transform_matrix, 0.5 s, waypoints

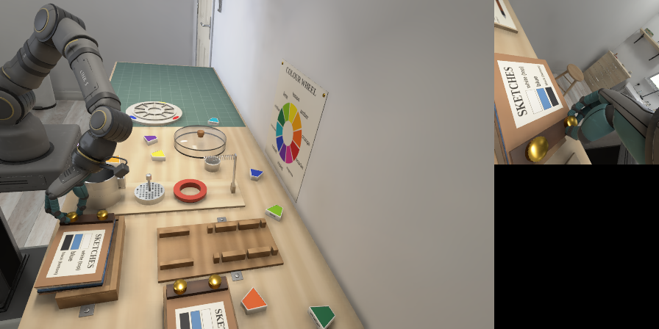R 257 -347 876, 0 0 -100, -93 -36 0, 13, tips 10 27 104, 21 51 105, 4 53 105. Base. Camera 437 -879 1350, 29 79 -54, 95 -27 13
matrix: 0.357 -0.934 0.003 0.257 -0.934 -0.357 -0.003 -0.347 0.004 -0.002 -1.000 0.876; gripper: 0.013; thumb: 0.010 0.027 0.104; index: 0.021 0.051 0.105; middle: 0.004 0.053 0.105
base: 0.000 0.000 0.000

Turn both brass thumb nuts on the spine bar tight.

matrix: -0.645 -0.765 -0.005 0.257 -0.765 0.645 0.001 -0.350 0.003 0.004 -1.000 0.874; gripper: 0.000; thumb: 0.019 0.053 0.093; index: 0.018 0.037 0.099; middle: 0.005 0.038 0.098
